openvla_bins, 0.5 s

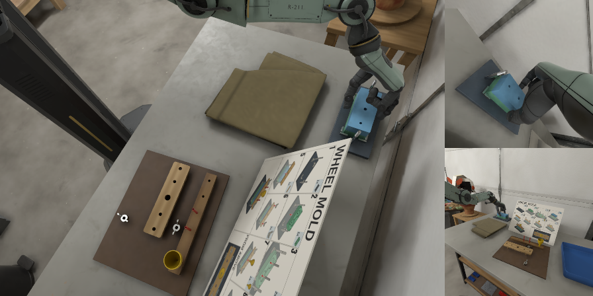R 381 -106 719, -9 72 69, 90 36 -26, 45, tips 20 13 149, 19 100 150, 8 53 83, -13 48 75. Base. Camera 714, -10 -40 -91

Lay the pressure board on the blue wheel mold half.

126 123 117 128 128 128 70 128 137 127 129 119 127 128 127 129 128 128 128 128 128 128
